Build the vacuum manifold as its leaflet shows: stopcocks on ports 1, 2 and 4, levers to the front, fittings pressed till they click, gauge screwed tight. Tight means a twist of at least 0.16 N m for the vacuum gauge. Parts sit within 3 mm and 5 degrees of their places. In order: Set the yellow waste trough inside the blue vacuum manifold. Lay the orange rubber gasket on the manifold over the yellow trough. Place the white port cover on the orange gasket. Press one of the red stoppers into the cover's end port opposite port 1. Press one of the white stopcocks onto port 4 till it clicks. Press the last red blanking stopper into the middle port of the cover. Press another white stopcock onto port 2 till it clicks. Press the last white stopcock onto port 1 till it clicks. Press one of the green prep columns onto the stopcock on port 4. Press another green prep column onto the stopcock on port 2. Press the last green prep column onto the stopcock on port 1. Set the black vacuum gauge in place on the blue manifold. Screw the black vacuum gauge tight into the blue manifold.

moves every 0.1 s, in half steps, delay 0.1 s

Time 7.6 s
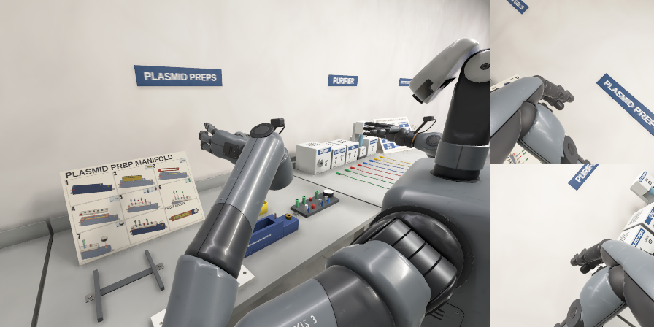C518 R630541481404494527528495596096t517487622i529606624m506607625r482607621e689606382 L487529401495498600598521505096t517513622i529394624m506393625r482393621e485570279

hold
R500496500 L500496500
R500486500e500488500 L500486500e500488500
R500474500e498474498 L500474500e500474500
R500462500e498462498 L500462500e500460498
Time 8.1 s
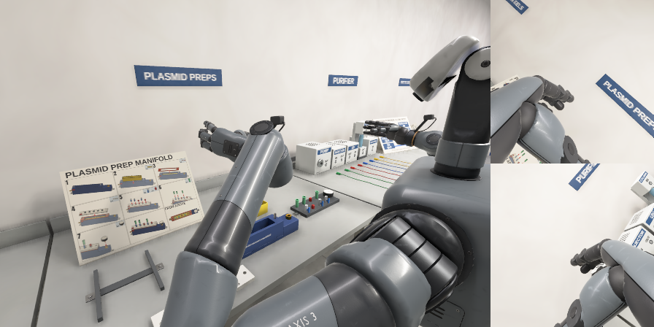C518 R630537482404494527528495596096t517487622i529606624m506607625r482607621e690603382 L487526402495498600598521505096t517513622i529394624m506393625r482393621e485567279

R500454498e502454500 L500454498e500454500
R500444500e507448505 L500444500e497450504
R500450500e503452505 L500450500e497454504
R500458500e500458500 L500458500e500458500
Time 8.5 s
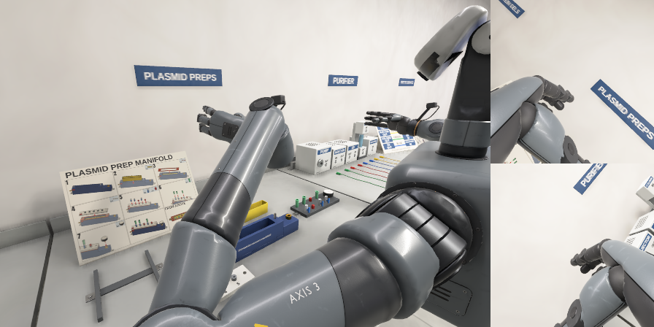C518 R630527481404494527528495596096t517487622i529606624m506607625r482607621e691592383 L487515401495498600598521505096t517513622i529394624m506393625r482393621e485556280

R500460500e498460500 L500460500e500460500
R500458500e500458500 L500458500e500458500
R500458500e500458500 L500458500e500458500
R500460500e500460500 L500460500e500460500
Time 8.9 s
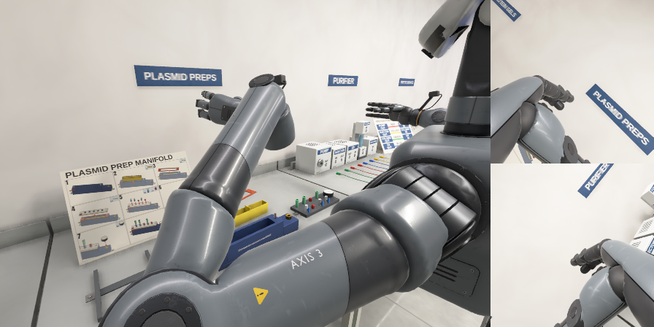C518 R630518481404494527528495596096t517487622i529606624m506607625r482607621e690583383 L487506402495498600598521505096t517513622i529394624m506393625r482393621e485547280

R500460500e500462500 L500460500e500460500
R500458500e500460500 L500458500e500460500
R500458500e498460500 L500460500e500460500
R500458500e500458500 L500458500e500458498
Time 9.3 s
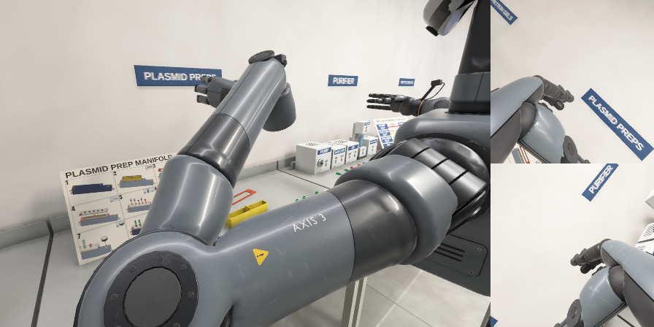C518 R630509482404494527528495596096t517487622i529606624m506607625r482607621e690574383 L487497402495498600598521505096t517513622i529394624m506393625r482393621e485539280

R500460500e500458498 L500458500e500458498
R500466500e497462495 L500464500e503462496
R500476498e493474493 L500476500e503470494
Re495488495
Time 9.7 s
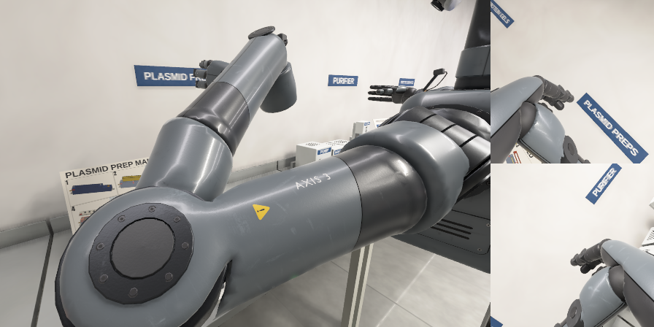C518 R630501481404494527528495596096t517487622i529606624m506607625r482607621e690567382 L487490402495498600598521505096t517513622i529394624m506393625r482393621e485530279

R500498500
hold
hold
hold
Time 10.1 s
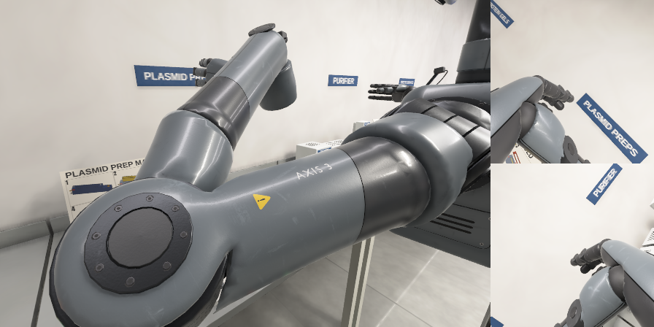C518 R630501481404494527528495596096t517487622i529606624m506607625r482607621e689566382 L487490402495498600598521505096t517513622i529394624m506393625r482393621e485530279

L500498498
B508500500
B522500500
B534500500
B535500500
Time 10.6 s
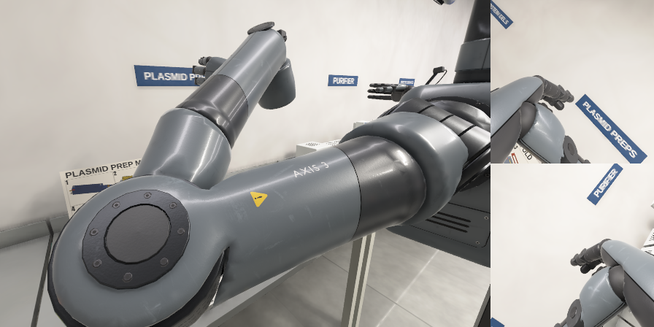C518 R628501484404493527528494596096t517487622i529606624m506607625r482607621e684566388 L485489404495497600598521505096t517513622i529394624m506393625r482393621e479530285

B525500500
hold
hold
hold
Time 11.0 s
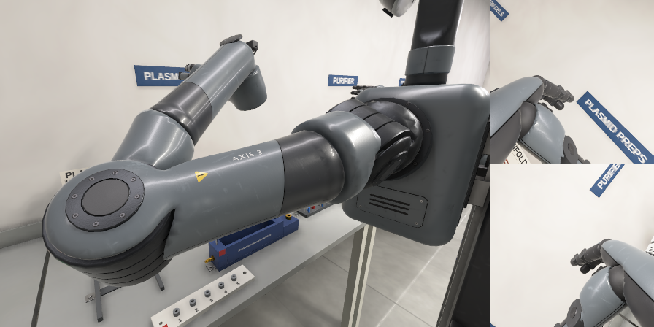C518 R618502494404494527528495596096t517487622i529606624m506607625r482607621e679566393 L475491414495498600598520505096t517513622i529394623m506393625r482393621e475530289

hold
hold
hold
hold
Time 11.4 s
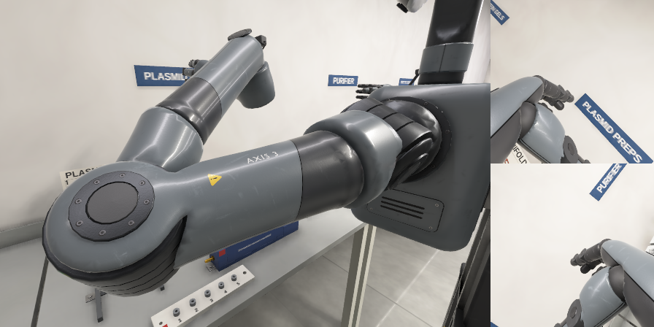C518 R620501492404494527528495596096t517487622i529606624m506607625r482607621e679566392 L477490412495498600598521505096t517513622i529394623m506393625r482393621e475530289

hold
hold
hold
hold
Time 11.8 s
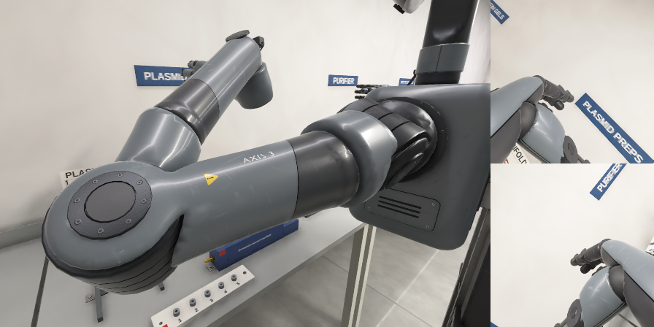C518 R621501491404493527528494596096t517487622i529606624m506607625r482607621e679566392 L478489411495498600598521505096t517513622i529394623m506393625r482393621e475530289

Lr500505501
Lr502527499
Lr505559479
Lr504559453
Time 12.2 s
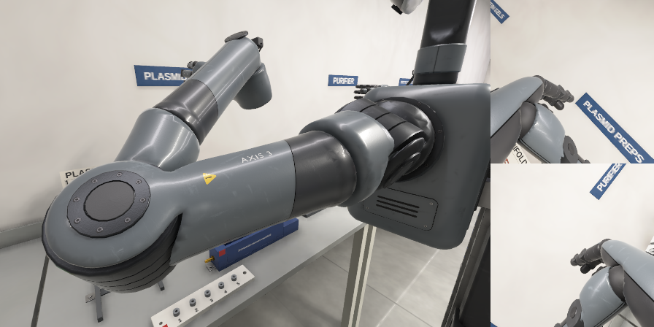C518 R620501492404494527528495596096t517487622i529606624m506607625r482607621e679566392 L477490412495498600598521505096t517513622i529394623m506393625r484411622e475530289

Lr502536449
hold
Lr500501488
Lr500500496
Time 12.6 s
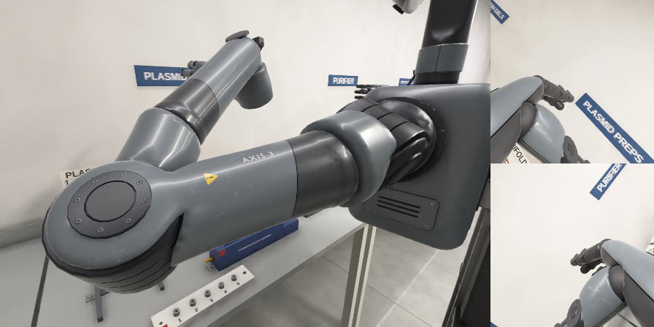C518 R620501492404494527528495596096t517487622i529606624m506607625r482607621e679566392 L477490412495498600598521505096t517513622i529394623m506393625r487460569e475530289

L502496500499500494500t500496501i500504501m500504500
L502492502497498479500t500490502i499509501m500510500
L505496509492496460500t500489502i499511501m500512500
L509514518483498443500t500488501i499512500m500512500
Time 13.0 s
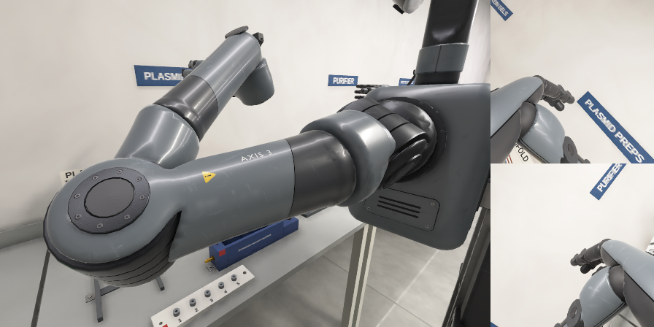C518 R620501491404494527528494596096t517487622i529606624m506607625r482607621e679566392 L477489412494500600599510506089t517506623i528401625m506400625r487460567e472529295

L514536525474500433500t500489500i499512500m500512500
L517562531464502430500t500491500i499511500m500512500
L521580536458506431500t500490500i499512500m500512500
L520592540451510440500t500489500i499512500m500512500e491510582
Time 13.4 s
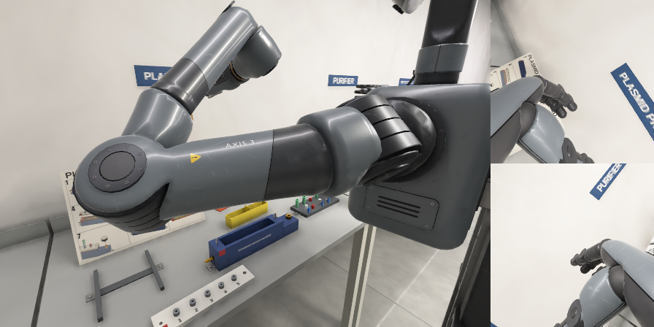C518 R620501492404494527528495596096t517487622i529606624m506607625r482607621e679566392 L481500418500524597592463509062t517494624i527416625m506415625r487460567e468527312

L518600541447512449500t500491500i499512500m500512500
L520606544444512457500t500491500i499512500m500512500e498490566
L522610544442512467500t500491500i499506500m500505500e497466556
L522610544441512477500t500490500i500505500m500505500e499454559
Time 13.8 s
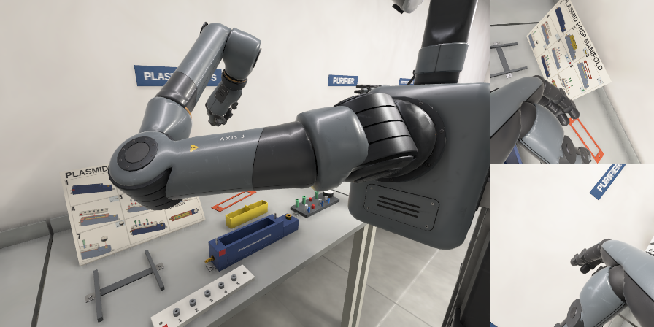C518 R620501492404494527528495596096t517487622i529606624m506607625r482607621e679566392 L486523426521556580575438524036t517482624i526430625m506429625r487460567e467526327

L520612544442512485500t500495499i500505499m500504499e504454567
L522616544442510495500t500499500i500502500m500501500e511452583
Re500498498 L522620544445506504500t500497499i500501500m500501500e523456597
L523620544448504510500t501485496i500506498m500506498r500500498e538464609
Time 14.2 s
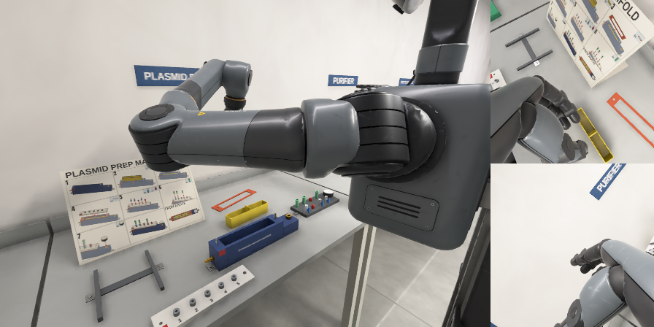C518 R620501492404494527528495596096t517487622i529606624m506607625r482607621e679566392 L491549435532582547572446544026t517476624i525435625m506433624r487460567e470516345

L526622542451502517500t500499500i500499500m500501500r500501500e553476617
L528622543456500525500t500501501r500500501e570484622
L526622540463496531500t499506502r500500501e583510618
L524622538468494536500e597538608
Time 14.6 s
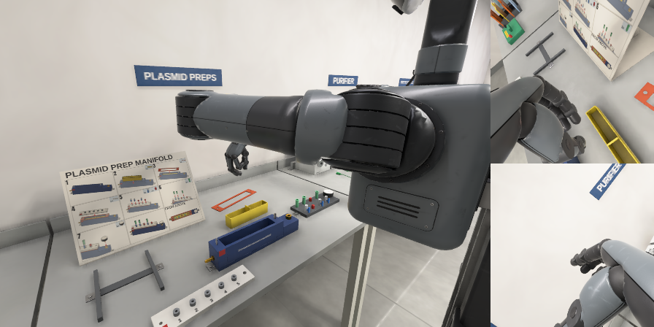C518 R620501492404494527528495596096t517487622i529606624m506607625r482607621e680566392 L496576443520597514578476558021t517472623i525434624m506434624r487460567e485513371

L523612532477494533500
L519590523489496521500
L510564512
L504532503502500502500
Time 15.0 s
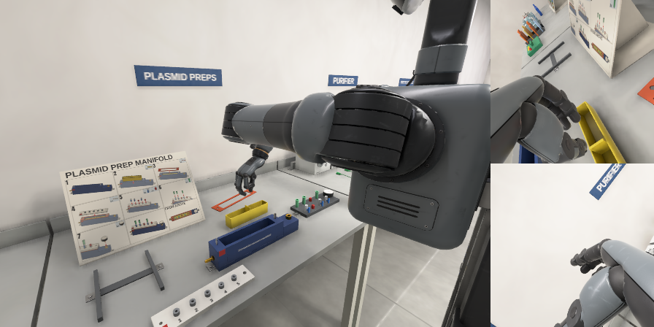C518 R621501492404494527528495596096t517487622i529606624m506607625r482607621e680566392 L500598449501600499578500563023t517473624i525433625m506434624r487460567e501523384

hold
hold
hold
hold
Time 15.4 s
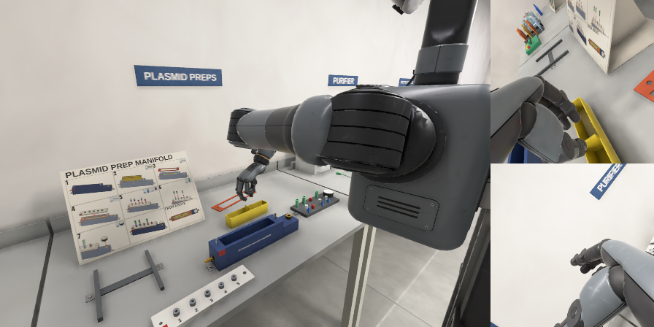C518 R620501492404494527528495596096t517487622i529606624m506607625r482607621e680566392 L500600449500600500578500563023t517473624i525433625m506434624r487460567e501524384

L500516500t500497500i500502500m500501500
L498530498500502500500t500494500i500505500m500505500
L499542496t500494500
L498544498t500495500i500505500m500505500
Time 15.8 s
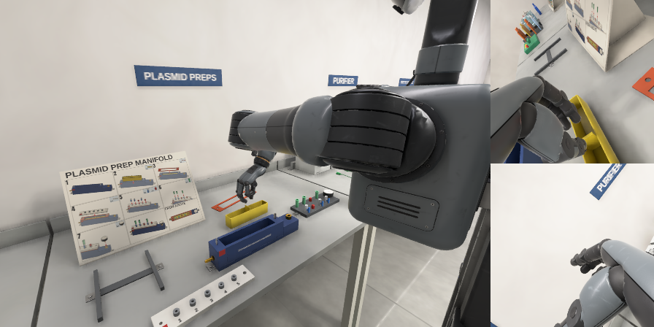C518 R620501492404494527528495596096t517487622i529606624m506607625r482607621e680566392 L500604449500600500578500562017t517469624i525436625m506436624r487460567e502527384

L500538500t500495500i500505500m500505500
L500526500t500495500i500505500m500505500
L500514498t500495500i499505500m500505500
Lt500495500i499506500m500505500
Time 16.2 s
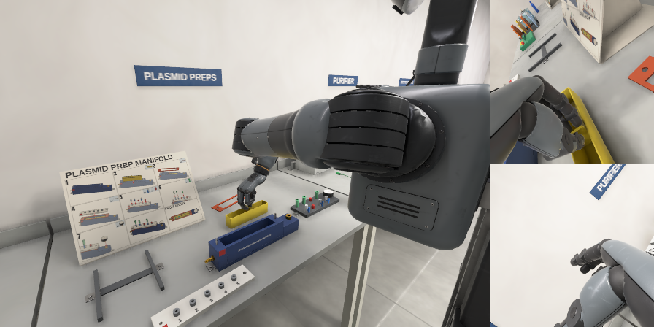C518 R620501492404494527528495596096t517487622i529606624m506607625r482607621e680566392 L500612449500600500578500562005t517464624i524442625m506442625r487460567e504530385

Lt500495500i499506500m500505500
Lt500498499i500502499m500501499
Lt501491497i500504498m500503498r500500499
L500502500t502485494i500506497m500505497r500500497
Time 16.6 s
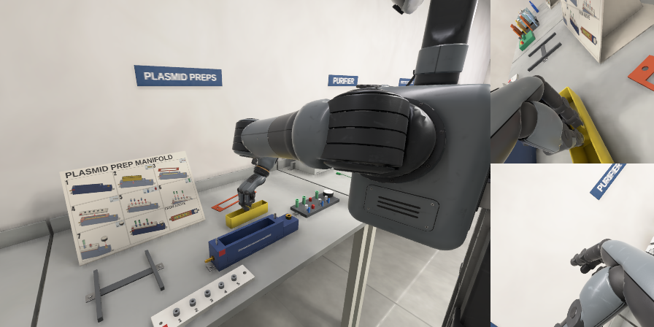C518 R620501492404494527528495596096t517487622i529606624m506607625r482607621e680566392 L500612448500600500578500562001t517463624i524445625m506445625r487460567e504530385

Lt502481492i499509496m500507496
L500498500t502483493r500500497
L500492500m500508496r500500497
L500474498r500500497
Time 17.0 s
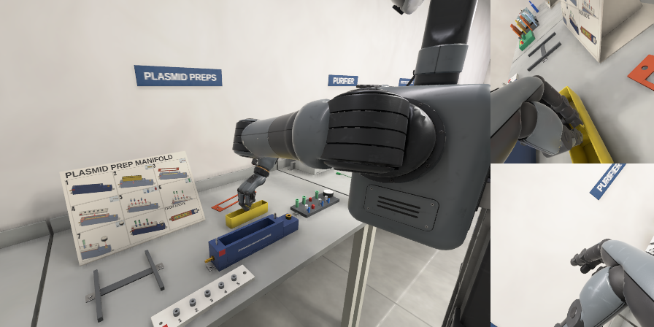C518 R620501492404494527528495596096t517487622i529606624m506607625r482607621e680566392 L500612448500600500578500562000t516460623i524445625m506445624r487460563e504530385

L499454494r500500497
L500432476501502504500
L501418452503504509500r500500497
Re500498500 L503410426504506511500e436410454
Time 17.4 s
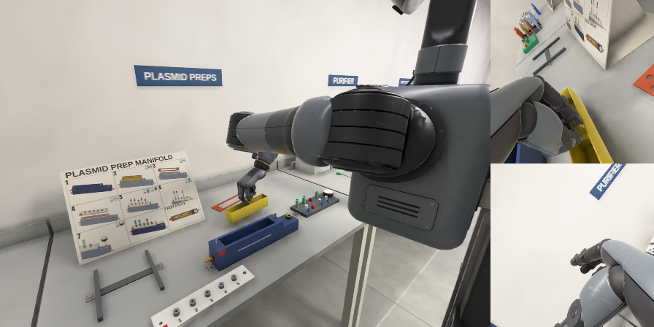C518 R620501492404494527528495596096t517487622i529606624m506607625r482607621e680566392 L500600445498600501579501561000t517460623i524445625m506445624r487460560e495521380

L505412404504508513500e451376450
L505422387504508515500r500499499e466374446
L506434382504506515500e479386442
L505456387502506514500
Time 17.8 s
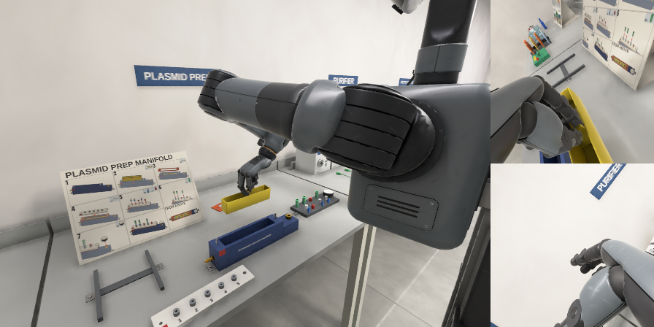C518 R620501492404494527528495596096t517487622i529606624m506607625r482607621e680566392 L500583424488599507582506556000t517460623i524445625m506445624r487459558e486495368

L504480399500504512500r500499499
L502508419501502508500
L501530441499502504500
L499546465498500502500
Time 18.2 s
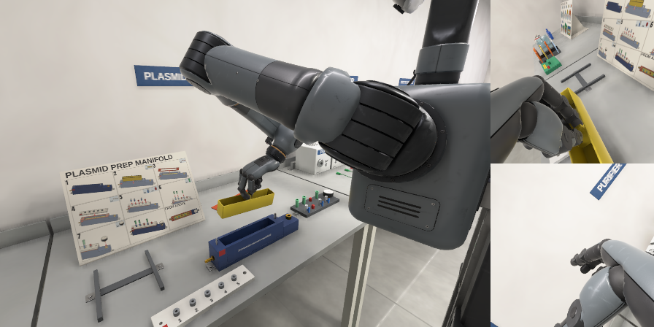C518 R620501491404494527528494596096t517487622i529606624m506607625r482607621e680566392 L501581404481598510583511554000t517460623i524445625m506445624r487458557e483491361

L501550482
L501534492
hold
hold
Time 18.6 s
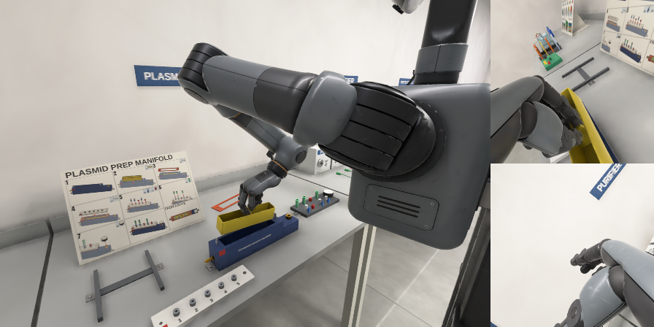C518 R620501492404494527528495596096t517487622i529606624m506607625r482607621e680566392 L501589401480598509583512554000t517460623i524445625m506445624r487458557e482495362

hold
L502510498502496500500
L502520498502492498500
L502522498
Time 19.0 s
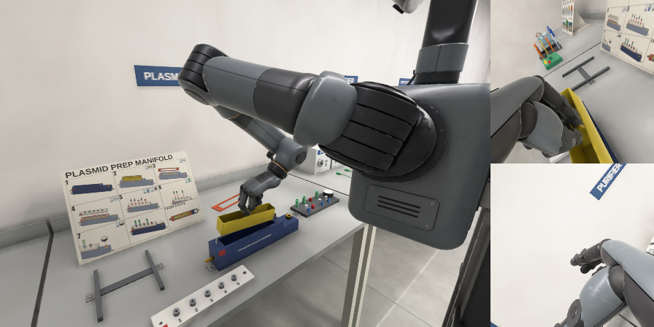C518 R620501492404494527528495596096t517487622i529606624m506607625r482607621e680566392 L501590401480598509582512556000t517460623i524445625m506445624r487458557e482496363

L502518500500496498500
L502512500502498498500
L504508501505500497500
L502508498505500493500
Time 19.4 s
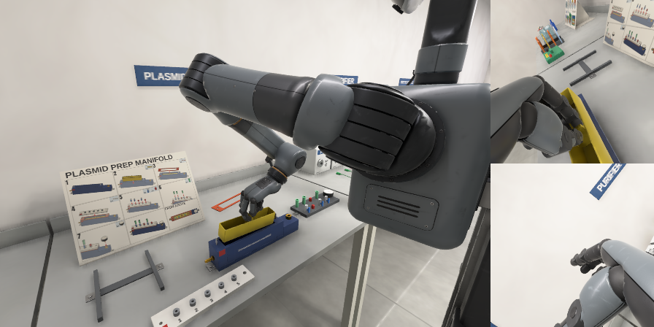C518 R620501492404494527528495596096t517487622i529606624m506607625r482607621e680566392 L502594401481598510581510558000t517460623i524445625m506445624r487458557e482499364

L499508496505500493500
L499504494
L501502492500500498500
L498506500493500493500
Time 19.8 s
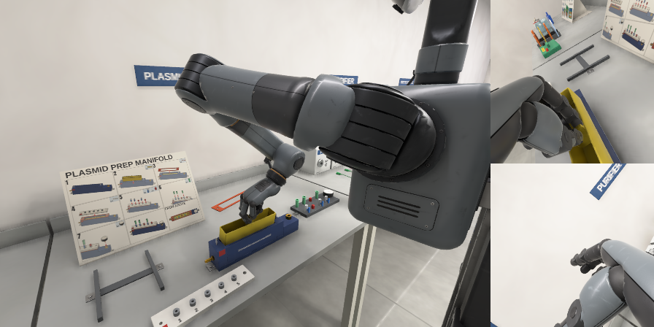C518 R620501492404494527528495596096t517487622i529606624m506607625r482607621e680566392 L502595400485598512581505558000t517460623i524445625m506445624r487458557e480499361

L495512507484500487500
L490520513482500487500
L490528513482500487500
L493536507487500490500
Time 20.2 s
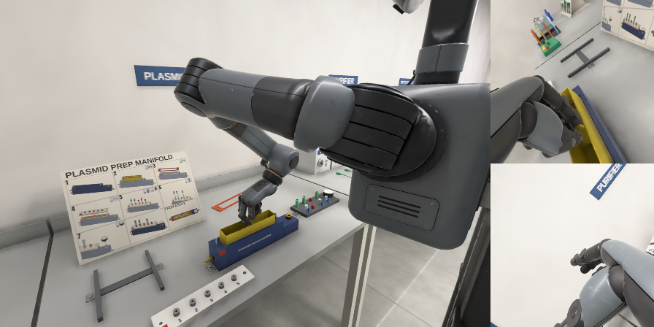C518 R620501492404494527528495596096t517487622i529606624m506607625r482607621e680566392 L501599401493600502582505558000t517460623i524445625m506445624r487458557e480503362

L495538503495500495500
L498536500
L500530500
L500522500
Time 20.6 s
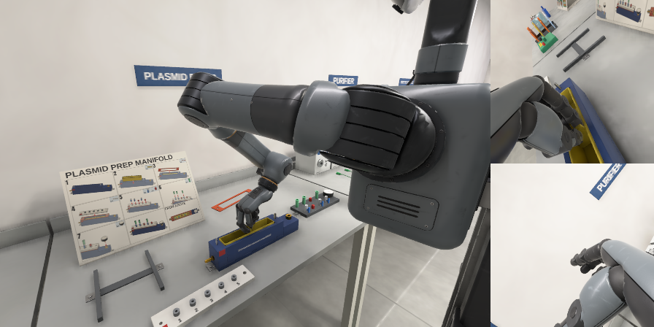C518 R620501492404494527528495596096t517487622i529606624m506607625r482607621e680566392 L500607402497600497582505557000t516460623i524445624m506445624r487458557e480508364

L500512500
L500506500
hold
hold
